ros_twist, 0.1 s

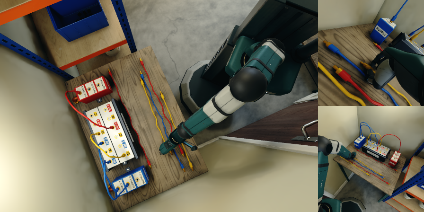R 598 -191 -3, 7 14 -99, 83 -56 -1, 0, tips 18 35 106, 19 56 108, 6 43 67. Base. Camera 522 -269 1032, -11 -6 -99, -42 91 -1

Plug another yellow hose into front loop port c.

twist: {linear: {x: 0.000, y: 0.000, z: 0.071}, angular: {x: 0.00, y: 0.00, z: 0.00}}
gripper: {position: 0.000}
thumb: {thumb_x: 0.000, thumb_y: 0.000, thumb_z: 0.000}
index: {index_x: 0.000, index_y: 0.000, index_z: 0.000}
middle: {middle_x: 0.000, middle_y: 0.000, middle_z: 0.000}
cmd_vel: {linear: {x: 0.000, y: 0.000}, angular: {z: 0.00}}
